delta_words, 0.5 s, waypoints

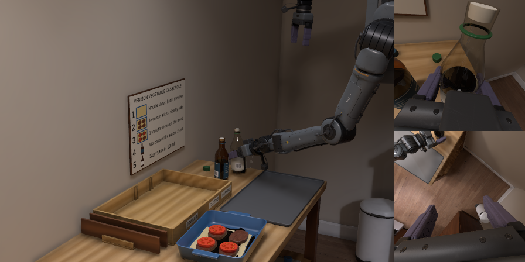R 453 225 2267, -7 100 1, -32 -3 95, 94. L 176 700 2117, -55 45 70, 79 0 61, 68. Base. Camera 790, 0 27 96, 100 0 0

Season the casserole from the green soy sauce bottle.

R right 0 L left 1 down 7 open 26 B500500500
